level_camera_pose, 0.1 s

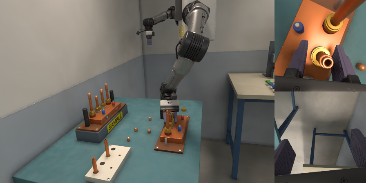R 102 106 1741, 0 100 0, 7 0 100, 94. L 133 441 868, -6 77 -64, -100 0 9, 41. Base. Camera 519, -2 30 95, 100 8 0
R526526685500600500507500600094 L533610467494577436400500509041 B500500500

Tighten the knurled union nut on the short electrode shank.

R525526685 L533610467527577442409500458041
